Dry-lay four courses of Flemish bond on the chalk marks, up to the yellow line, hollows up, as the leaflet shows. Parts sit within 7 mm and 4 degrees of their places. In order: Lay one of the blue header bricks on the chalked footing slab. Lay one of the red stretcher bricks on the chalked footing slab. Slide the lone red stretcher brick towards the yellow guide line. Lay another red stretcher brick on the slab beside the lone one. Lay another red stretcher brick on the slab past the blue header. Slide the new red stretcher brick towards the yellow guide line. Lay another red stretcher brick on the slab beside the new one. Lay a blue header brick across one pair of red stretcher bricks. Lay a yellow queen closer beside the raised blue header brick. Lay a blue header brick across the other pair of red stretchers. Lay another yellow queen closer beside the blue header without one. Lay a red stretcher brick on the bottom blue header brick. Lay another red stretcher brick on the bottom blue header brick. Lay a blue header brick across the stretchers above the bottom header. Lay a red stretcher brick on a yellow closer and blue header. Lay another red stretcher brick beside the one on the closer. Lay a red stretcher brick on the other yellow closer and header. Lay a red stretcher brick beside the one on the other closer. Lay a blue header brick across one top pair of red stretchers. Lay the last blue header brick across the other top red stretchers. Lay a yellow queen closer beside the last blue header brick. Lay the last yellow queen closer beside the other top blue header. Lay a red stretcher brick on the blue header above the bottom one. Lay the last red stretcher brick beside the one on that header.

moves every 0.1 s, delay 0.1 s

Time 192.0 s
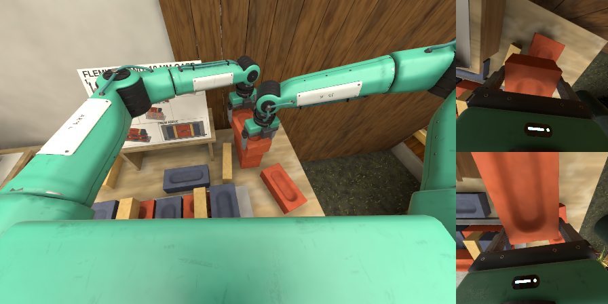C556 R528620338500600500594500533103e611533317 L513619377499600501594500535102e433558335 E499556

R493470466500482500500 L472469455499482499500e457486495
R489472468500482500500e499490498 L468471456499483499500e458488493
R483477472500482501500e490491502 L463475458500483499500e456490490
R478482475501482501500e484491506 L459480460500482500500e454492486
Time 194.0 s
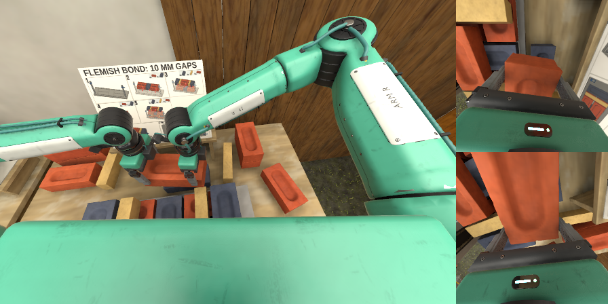C556 R470621312501600499503501600103e557535333 L429621314500600500502500600102e346555280 E499556

R497498499 L498497496
hold
L501495499
hold
B499500501
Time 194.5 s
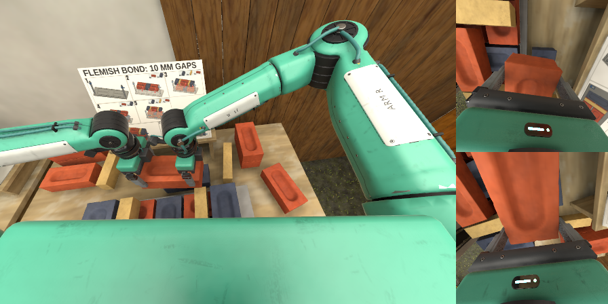C556 R468622312500600499500501600103e554536333 L427621313499600500499500600102e344555276 E499556

B491499511
B478497528
B467494543
B464494547
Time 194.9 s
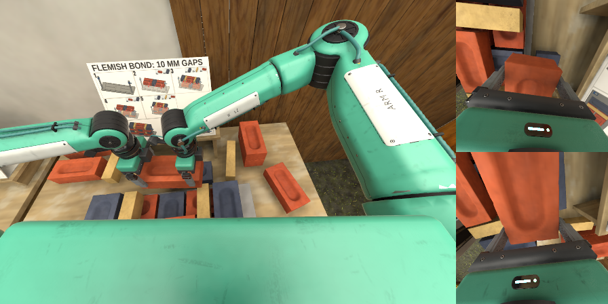C556 R468622311500600499500501600103e555536331 L427622312499600499499501600102e344555278 E499556

B471495537
B485498520
hold
R503499507
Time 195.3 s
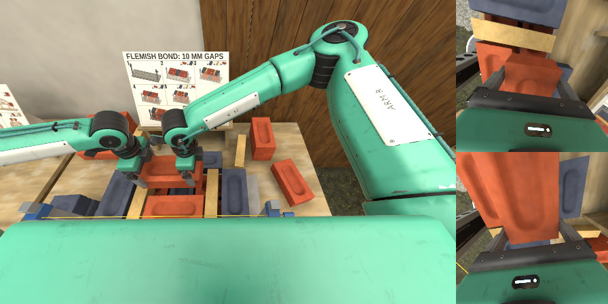C556 R468622314500600500500500600103e554536335 L427621314499600500499500600102e344556278 E499556

hold
hold
hold
hold
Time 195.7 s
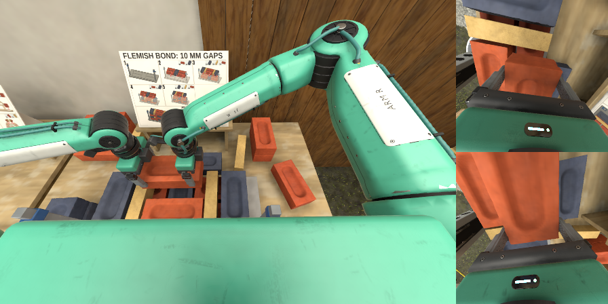C556 R468622312501600499501501600103e554536332 L427621312500600500499500600102e344555275 E499556

hold
hold
hold
hold
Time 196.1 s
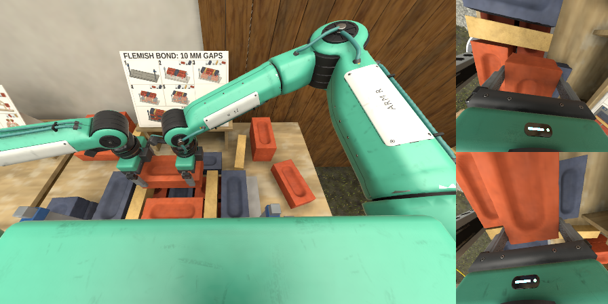C556 R468622312500600499501501600103e554536332 L427621313499600500499500600102e343555275 E499556

R501502497 L501502498500500500500
R501511498 L501511499
R501523499500500500500 L501524499500500501500
R501532499 L501532500
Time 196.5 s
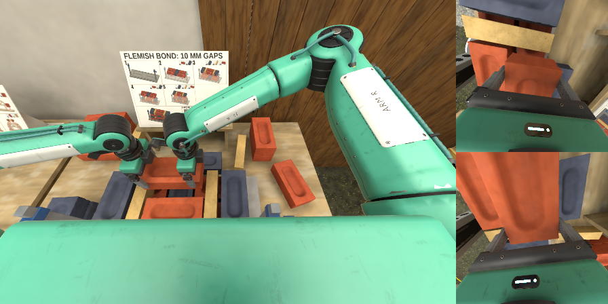C556 R468628312501600499501501600103e553540333 L427628313499600500500500600102e344558276 E499556

R501536498 L501537498
R501534497 L501534498
R501526494 L501526495
R501518492 L501518492
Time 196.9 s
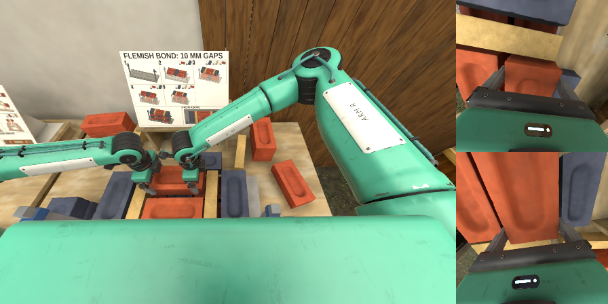C556 R468642312501600499501501600103e551548333 L427642313499600500500500600102e345563278 E499556

R501510493 L501511493e500503501
R501509496500500500510 L501509496500500501510e502502504
R501504499500500501503 L501504499500501501503e502501504
R502501499 Le501499503
